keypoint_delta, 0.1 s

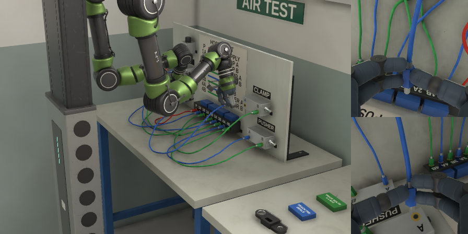R 203 720 2044, 3 93 36, -39 -32 86, 3, tips 0 -9 127, 12 10 131, -12 12 132. L 40 779 2272, 23 97 -9, -52 20 83, 4, tips 0 9 126, 12 -11 131, -12 -13 131. Base. Camera 1776, 0 35 94, 100 1 0

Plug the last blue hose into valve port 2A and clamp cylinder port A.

R521507517476504488476508480t500514490i500486491m500484490 L549547523484501479477502485t500485490i500514491m500515490 B500500500
